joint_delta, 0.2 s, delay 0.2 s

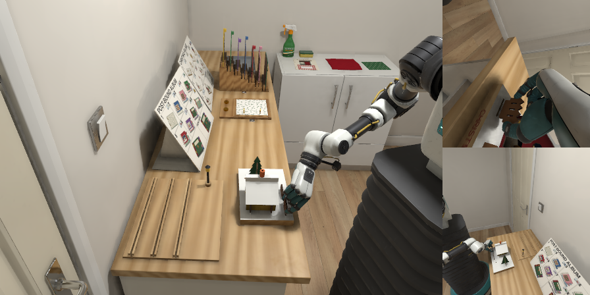R joints -41 38 129 48 -36 -75, 280 -259 56, 55 -13 -83, 25 97 2, 28, tips 15 17 124, 15 74 125, 7 45 62, -10 42 56, -22 42 51. Torso joints 457. Base. Camera 673 425 810, -20 -79 -57, -97 25 0

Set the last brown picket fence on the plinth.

R499501501499499502484t500514498i502487498m500500500r500500501l501500500 B500500500
